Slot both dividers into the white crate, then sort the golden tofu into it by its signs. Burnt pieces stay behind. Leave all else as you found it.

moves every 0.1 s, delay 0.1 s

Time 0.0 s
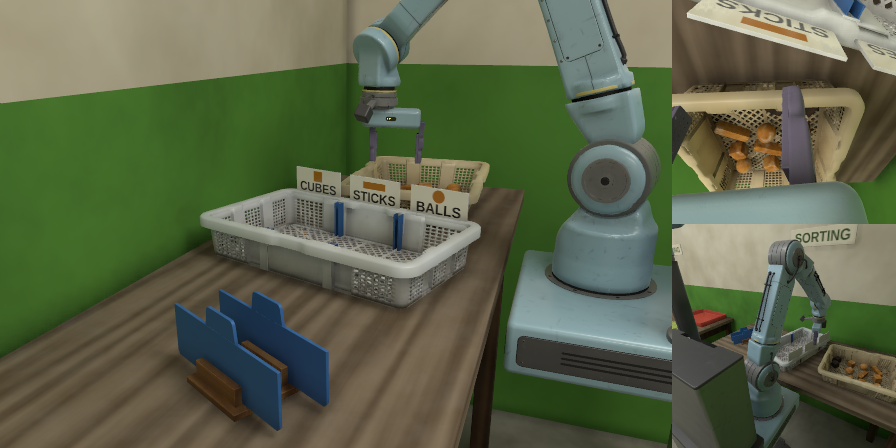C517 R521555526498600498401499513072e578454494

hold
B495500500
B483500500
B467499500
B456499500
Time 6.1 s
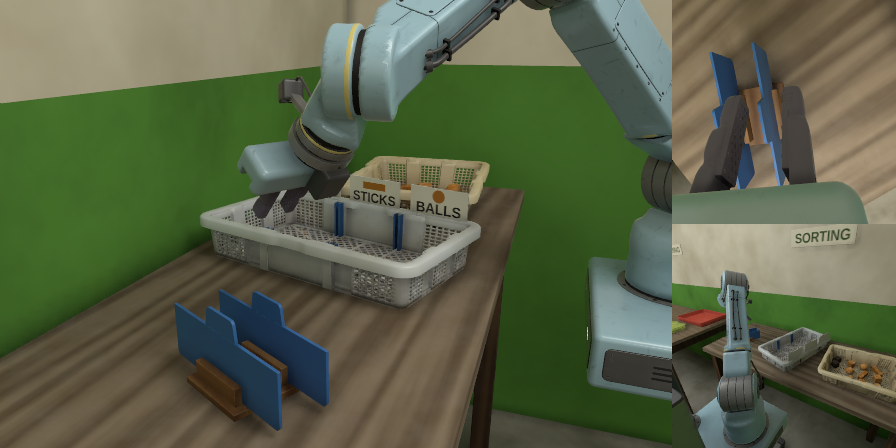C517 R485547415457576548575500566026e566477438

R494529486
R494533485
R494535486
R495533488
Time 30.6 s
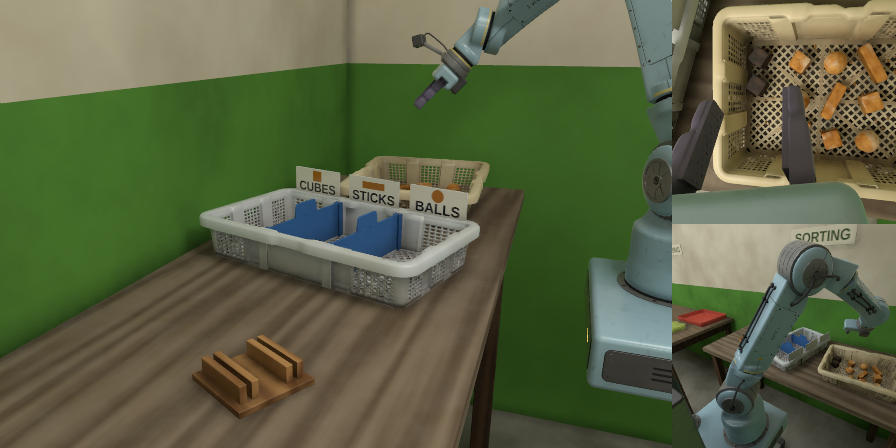C517 R545534574433574508513501599046e624460512

R500500500
hold
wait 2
R499504501500504500494
R498510503500507499500
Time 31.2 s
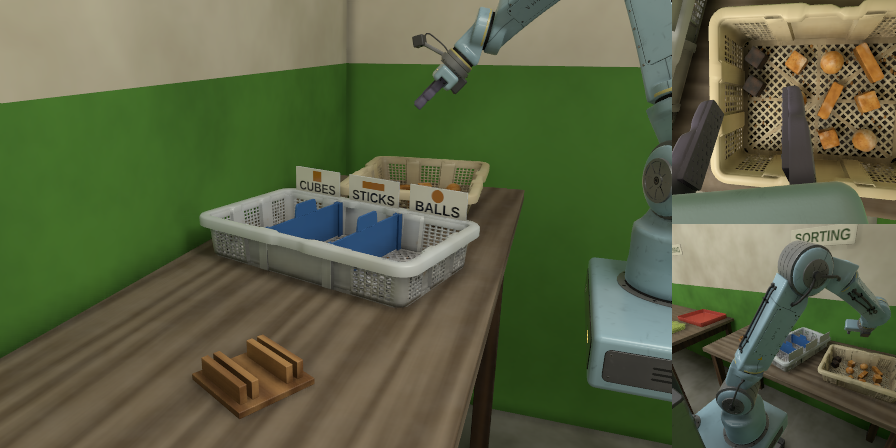C517 R545535574433574509514500599046e624460512

R496516505500510499500
R495521507500514499500e493503504
R495526509500519498500e488504505
R494530510499521498500e480506504
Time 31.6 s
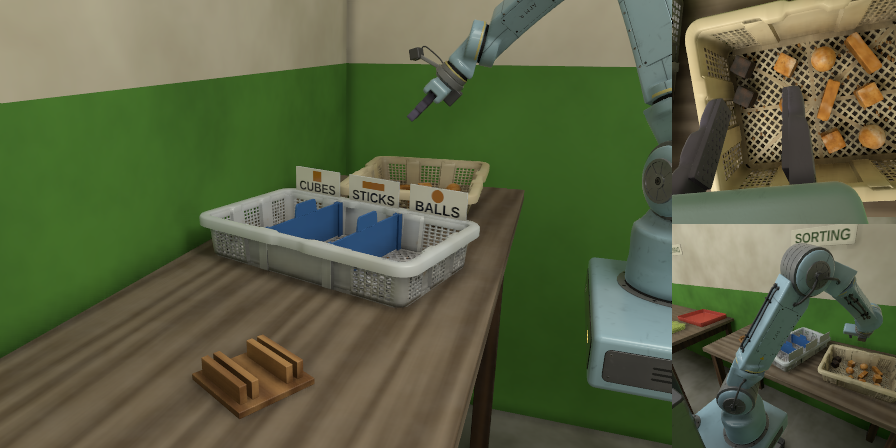C517 R544543577437575521532500595040e621461513

R493533510499523498500
R494533511499523498500
R494531510499522498500
R495529509499521499500
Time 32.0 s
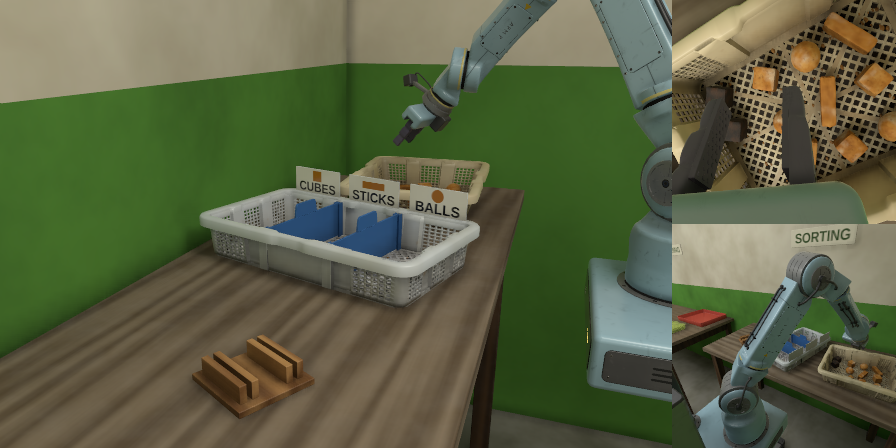C517 R541557582450577539562500579040e610464514

R496524507499517499500
R497519506499513499500
R498513504500509499500
R499508502500506500500
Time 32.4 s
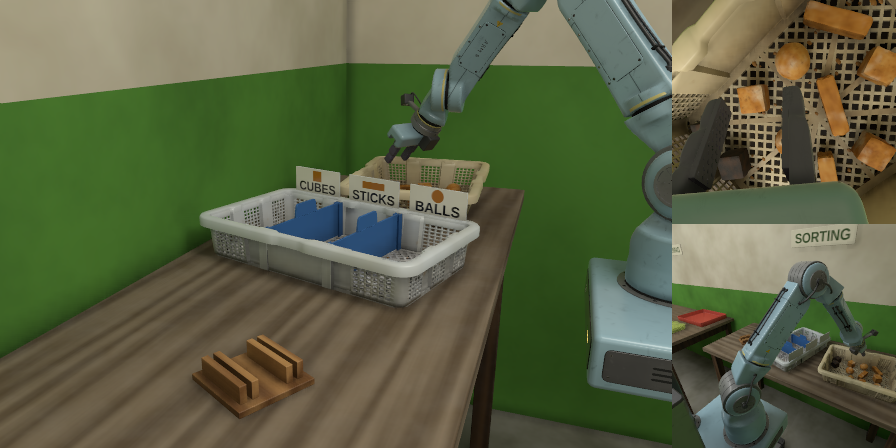C517 R539566585462579549579500562040e595469513

hold
hold
hold
R496508497
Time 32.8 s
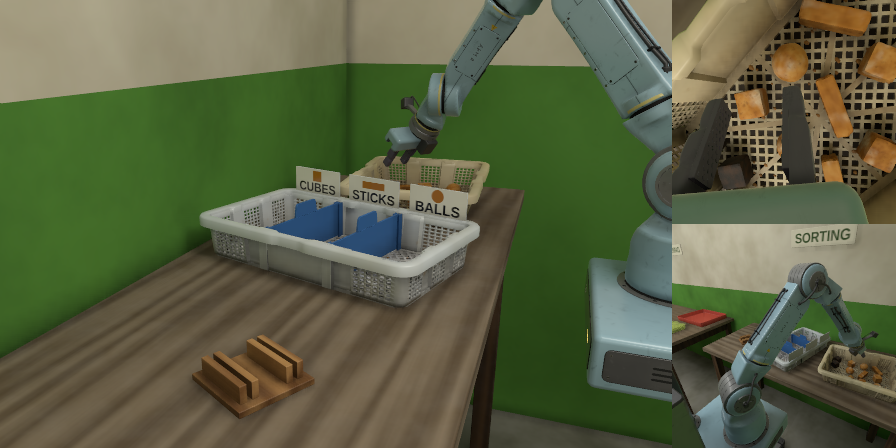C517 R539568585463579550581500559040e592470512

R492517494
R489527492500499499500
R489532491
R491534493
